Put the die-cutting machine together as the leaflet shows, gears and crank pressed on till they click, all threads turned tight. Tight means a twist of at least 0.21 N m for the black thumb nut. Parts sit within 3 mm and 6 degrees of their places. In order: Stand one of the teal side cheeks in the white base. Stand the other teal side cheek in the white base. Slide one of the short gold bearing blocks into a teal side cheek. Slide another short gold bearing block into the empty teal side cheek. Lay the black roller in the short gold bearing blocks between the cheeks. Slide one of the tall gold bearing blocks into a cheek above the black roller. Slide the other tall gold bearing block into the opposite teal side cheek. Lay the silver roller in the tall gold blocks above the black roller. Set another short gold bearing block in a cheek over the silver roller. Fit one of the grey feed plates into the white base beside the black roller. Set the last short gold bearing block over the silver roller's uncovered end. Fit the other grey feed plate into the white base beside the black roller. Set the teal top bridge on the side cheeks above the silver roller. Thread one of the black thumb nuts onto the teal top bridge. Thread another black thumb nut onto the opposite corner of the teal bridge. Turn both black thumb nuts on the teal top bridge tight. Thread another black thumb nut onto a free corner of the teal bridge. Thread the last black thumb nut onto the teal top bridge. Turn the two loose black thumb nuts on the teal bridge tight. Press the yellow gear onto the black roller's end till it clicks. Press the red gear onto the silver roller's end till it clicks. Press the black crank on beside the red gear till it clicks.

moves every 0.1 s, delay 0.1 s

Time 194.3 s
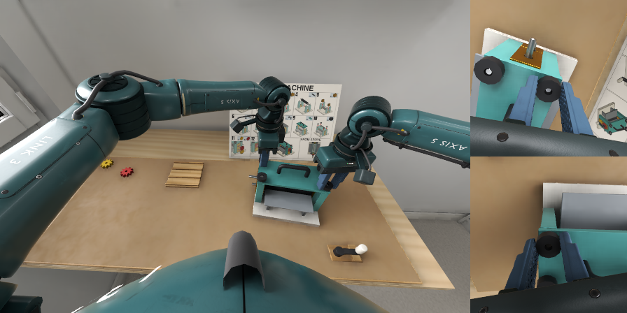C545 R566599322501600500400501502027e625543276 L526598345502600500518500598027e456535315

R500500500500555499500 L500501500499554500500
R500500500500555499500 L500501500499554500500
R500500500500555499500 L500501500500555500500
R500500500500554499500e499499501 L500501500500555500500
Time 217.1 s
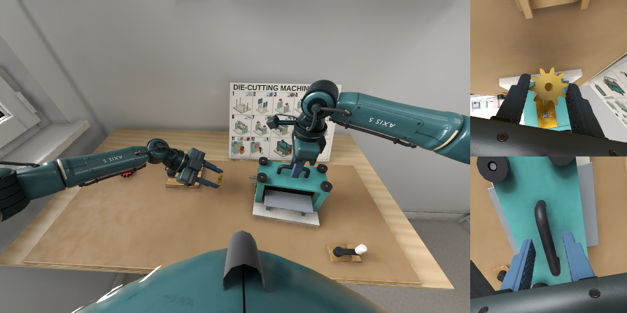C545 R545596334500600500517500598034e609545294 L493619343583556499522468592043e396564292

L549502489497500487500
L540501491498500492500e522516506
L524500495e513506505
Le504501502
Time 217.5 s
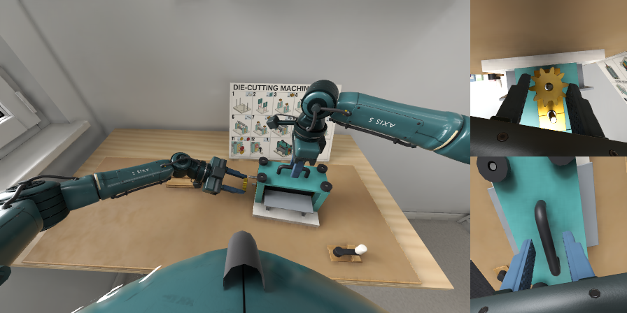C545 R545596335500600500517500598034e609545294 L513619339591540497517469594043e407575294

L499500500500500500500
hold
R500500500500500500466 L501500500
L503498501
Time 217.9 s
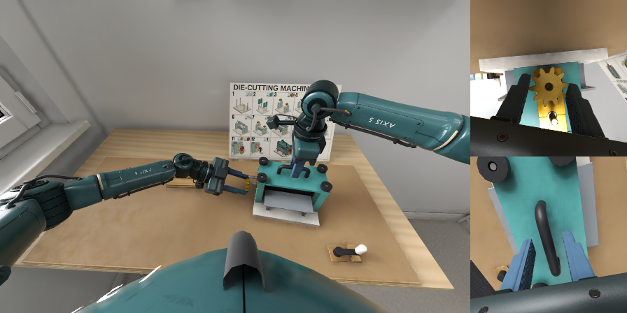C545 R545596334500600500517500598034e609545294 L514619339591540497517469594043e408576295

L505497502
L505497501
L505499500
L506500499501500500500
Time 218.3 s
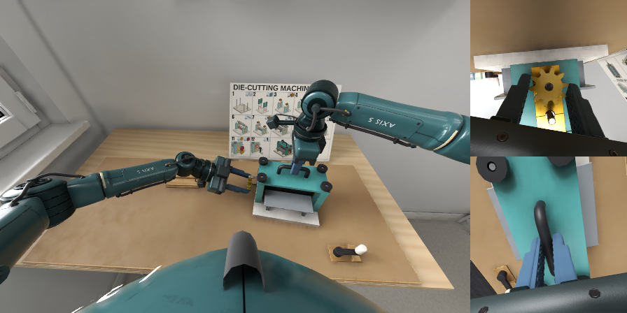C545 R545596335500600500517500598012e609545294 L516618339591540497517469594043e409575295

L506500499
hold
L501500500
hold
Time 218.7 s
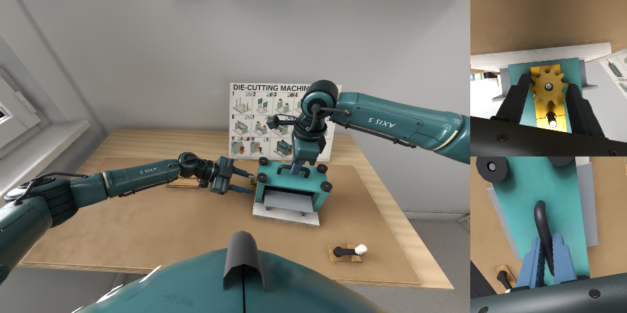C545 R545596335500600500517500598011e609545294 L517619339591540497517468593043e410576296

hold
R500501500 L504500499
R499502500 L508500498
R498503500 L509499498
R496505500 L511499498
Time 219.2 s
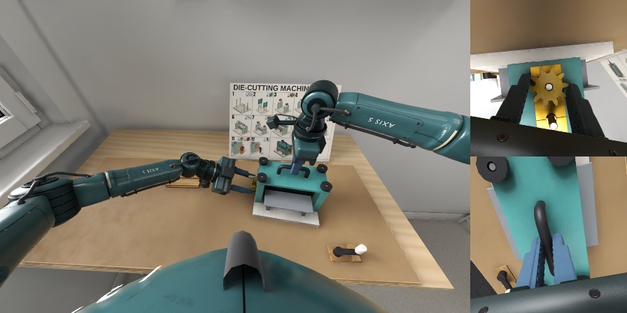C545 R546596335500600500517500598011e609545294 L519619339591541497517468593043e411576297

R495506500 L516499497
R493506501 L520499497
R492507501 L522499496
R491506501 L524499495
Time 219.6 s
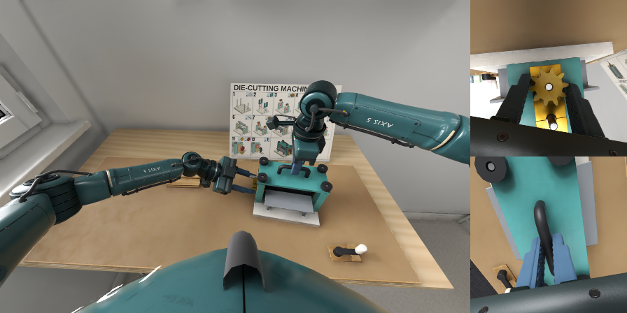C545 R546596335503600500518499598011e609545295 L520619339591542498517469593043e412575298

L525499495
hold
R491506501
hold
L523499495
R492506501 L519499496
R494506501 L513499497
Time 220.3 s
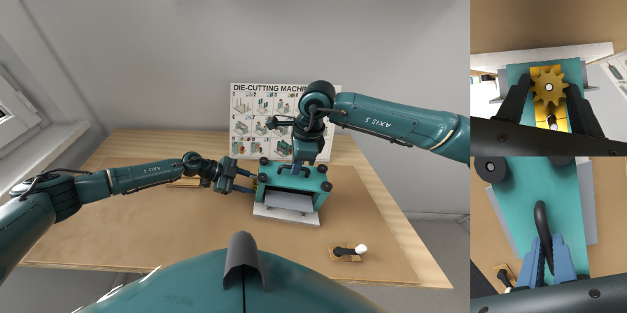C545 R546596335503600500518499598011e609545295 L520619339590543498517469593043e412574298

R496504500 L509499498
R498502500 L504499499
R499501500 L500499499
R500500500 L497499500
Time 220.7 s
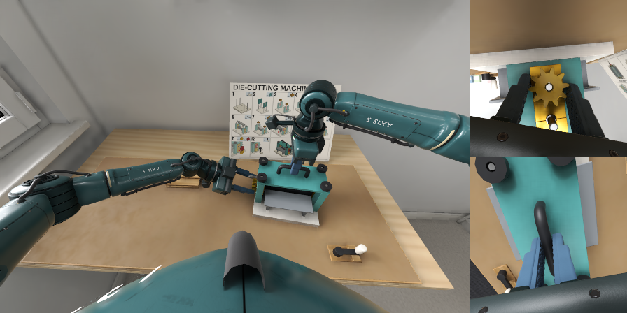C545 R545596335502600500517500598011e608545294 L519619339591542498517469593043e411575297

L496499500
hold
hold
L498499500500500499513
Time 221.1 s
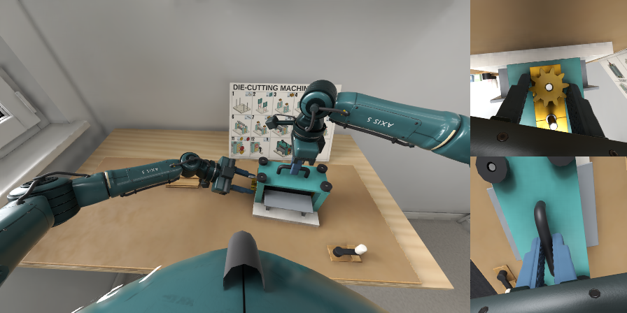C545 R545596335501600500517500598011e608545294 L519619339591541498517468593043e411576297

hold
hold
hold
hold
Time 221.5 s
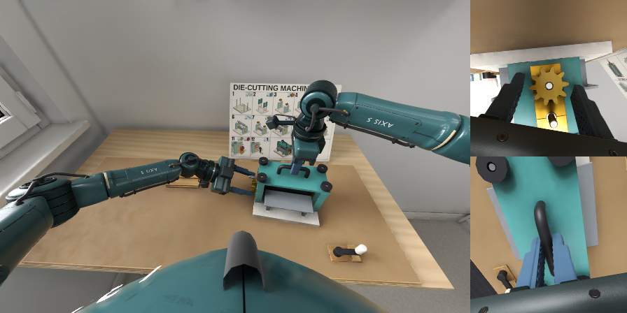C545 R545596335501600500517500598011e609545294 L518618339591540498516468593056e410576296

hold
L492500501500500501500
L478500504501500502500
R499500500500500501500 L463498507505501507500e477481496
L452495509510502514500e471467498
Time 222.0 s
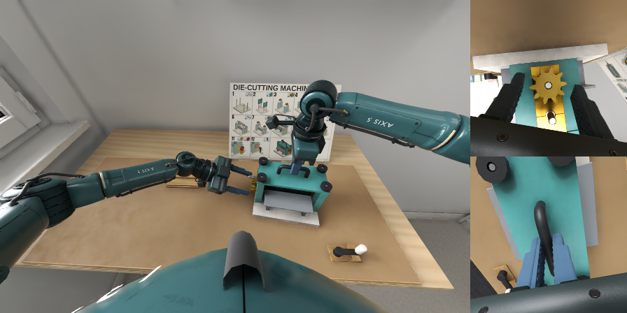C545 R545596335501600500517500598011e608545294 L514618340591542498517468593056e408575295

L446493511513503518500e470462496
L443493511513503520500e473462494
L444495511513504520500e477466492
L443496512513504521500
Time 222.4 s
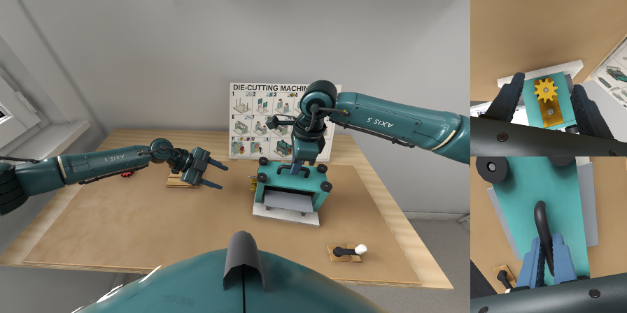C545 R545596335501600500517500598011e608545294 L491616344578563504529458586056e395559293

L442498511512505521500
L442499511511506521500
L443501511511506521500
L443501511510506521500
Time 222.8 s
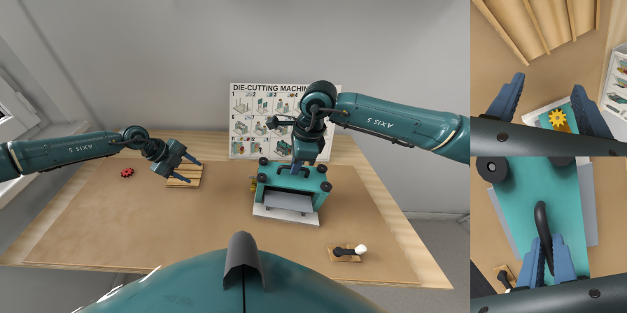C545 R545597335501600500517500598011e608545294 L466615349555582513550454574056e387549288

L442502511509506522500
L442503511509506522500e492488491
L441504511508506522500e492489490
L442504511508507522500e494493492
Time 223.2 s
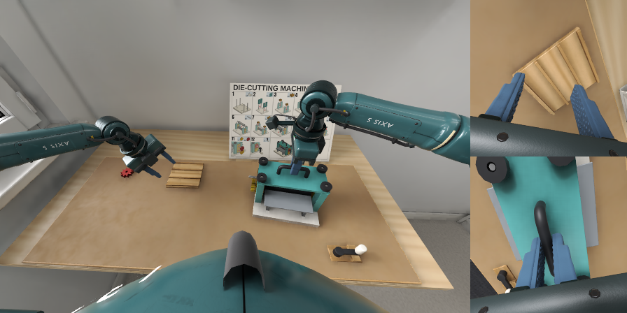C545 R545596335501600500517500598011e608545294 L440616354528593523570464562056e382543283

L442506511507507523500
L442507511506507523500
L445506510505506522500
L452505508505505519500
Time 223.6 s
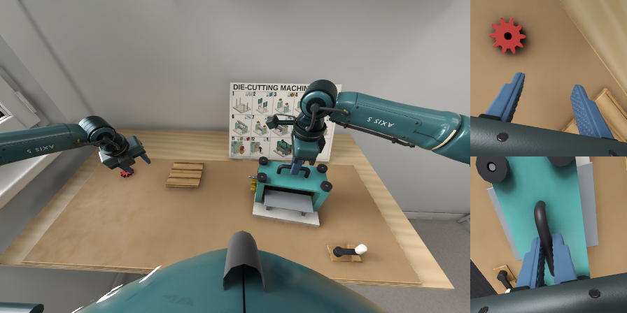C545 R545596335501600500517500598011e608545294 L414618359498595533585484550056e380541280

L466504506503504514500
L484502503501502507500
hold
hold
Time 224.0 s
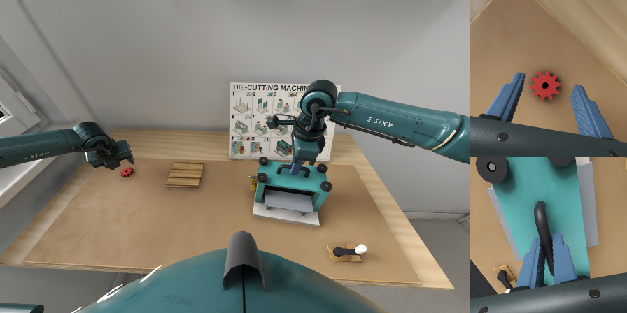C545 R545596335501600500517500598011e608545294 L400620362481591538590500545056e379542279

hold
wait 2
L501501500
hold
hold
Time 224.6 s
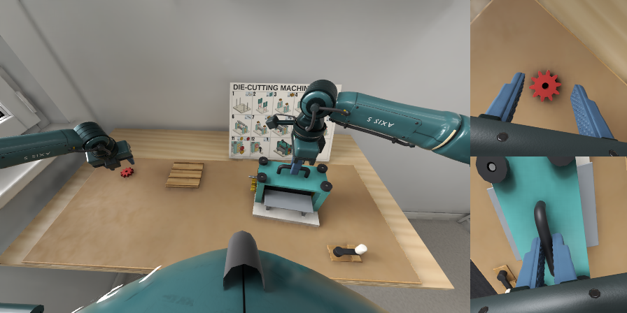C545 R545596335501600500517500598011e608545294 L400620362481591538589500545056e379542279

hold
L499512499
L500522499500501500500
L500523499
L500518499
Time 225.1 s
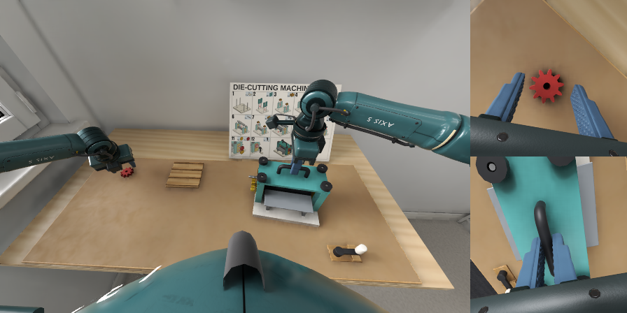C545 R545596335501600500517500598011e608545294 L400625361481591538590500544056e380543280

L500509500
L500503500
hold
hold
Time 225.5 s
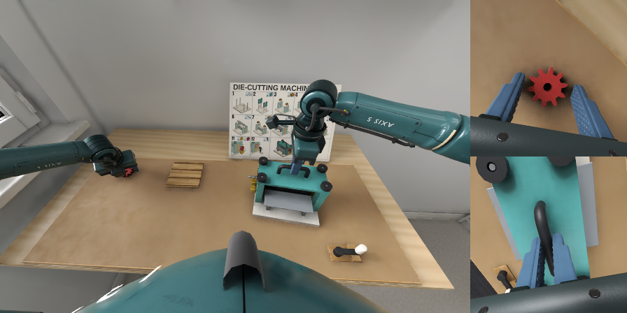C545 R545596335501600500517500598011e608545294 L400630361481591538590500544056e381545281

hold
hold
hold
L499499500
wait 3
L500500500500500499460
L500500500500500499460
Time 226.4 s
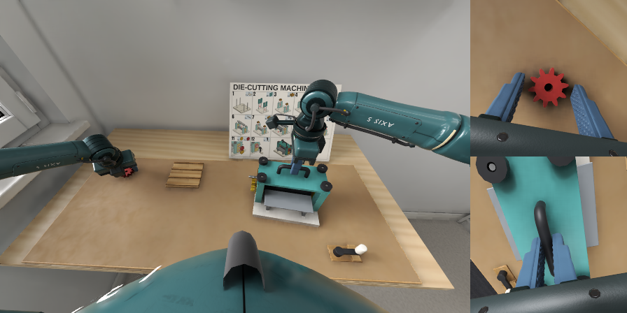C545 R545596335501600500517500598011e608545294 L400629361481591538590500544056e381545281

L500500500500500500460
L500501500500500500460
L500501500500500500490
L500501500500500500490
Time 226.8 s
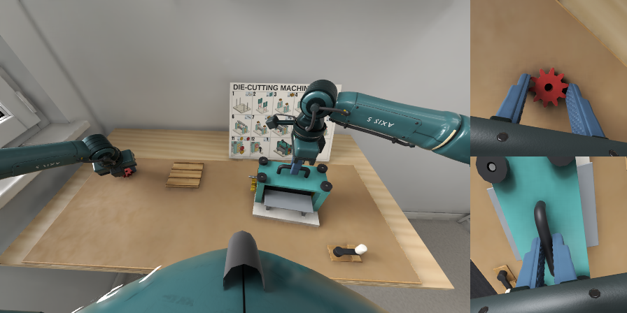C545 R545596335501600500517500598011e608545294 L400629361482591538590500544043e381545280

L500501500500500500490
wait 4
L505489499499498496500
L514478497497496490500
L532480494495493484500e499490500
L548489491493491479500
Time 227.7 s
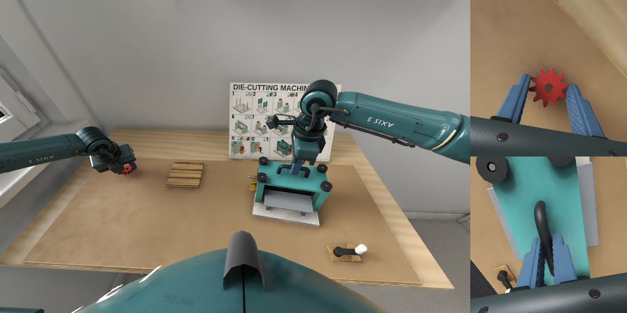C545 R545596335501600500517500598011e608545294 L404623360490593535587492548043e380543279

L555494490492490477500
L558495490490489477500
L557495490489490478500
L557495489489490477500
